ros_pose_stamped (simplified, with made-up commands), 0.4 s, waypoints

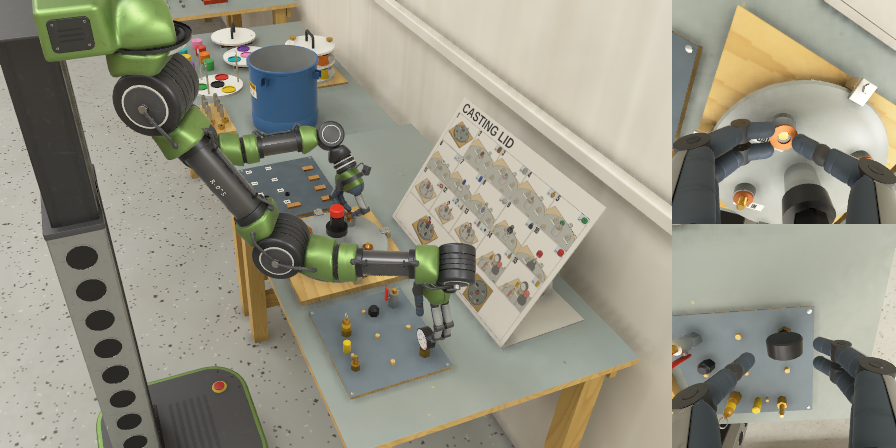R 562 -418 928, 0 0 -100, 2 -100 0, 63, tips 0 -41 145, 12 40 147, -12 40 146. L 571 65 887, 2 -4 -100, 38 -92 5, 16, tips 0 16 129, 12 -17 130, -12 -17 130. Base. Camera -10 -1317 1987, 29 74 -60, 93 -36 1
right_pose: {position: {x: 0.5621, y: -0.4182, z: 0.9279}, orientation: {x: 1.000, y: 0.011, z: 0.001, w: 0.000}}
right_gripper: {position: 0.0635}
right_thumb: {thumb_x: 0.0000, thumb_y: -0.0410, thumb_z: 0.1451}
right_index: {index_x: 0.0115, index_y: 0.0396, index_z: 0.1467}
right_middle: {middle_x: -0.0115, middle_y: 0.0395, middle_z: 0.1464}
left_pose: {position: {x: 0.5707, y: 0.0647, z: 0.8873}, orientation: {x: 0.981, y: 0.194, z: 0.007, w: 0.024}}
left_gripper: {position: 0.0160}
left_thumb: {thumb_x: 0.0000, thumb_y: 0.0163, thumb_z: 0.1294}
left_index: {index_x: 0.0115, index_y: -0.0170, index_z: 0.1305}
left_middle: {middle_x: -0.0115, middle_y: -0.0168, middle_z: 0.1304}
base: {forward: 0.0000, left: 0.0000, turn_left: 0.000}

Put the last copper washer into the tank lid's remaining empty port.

right_pose: {position: {x: 0.5625, y: -0.4176, z: 0.9279}, orientation: {x: 1.000, y: 0.010, z: 0.000, w: -0.003}}
right_gripper: {position: 0.0636}
right_thumb: {thumb_x: 0.0000, thumb_y: -0.0403, thumb_z: 0.1453}
right_index: {index_x: 0.0115, index_y: 0.0399, index_z: 0.1467}
right_middle: {middle_x: -0.0115, middle_y: 0.0399, middle_z: 0.1465}
left_pose: {position: {x: 0.5707, y: 0.0647, z: 0.8713}, orientation: {x: 0.980, y: 0.198, z: 0.005, w: 0.027}}
left_gripper: {position: 0.0012}
left_thumb: {thumb_x: 0.0000, thumb_y: 0.0127, thumb_z: 0.1269}
left_index: {index_x: 0.0115, index_y: -0.0152, index_z: 0.1292}
left_middle: {middle_x: -0.0115, middle_y: -0.0152, middle_z: 0.1291}
base: {forward: 0.0002, left: -0.0001, turn_left: 0.000}
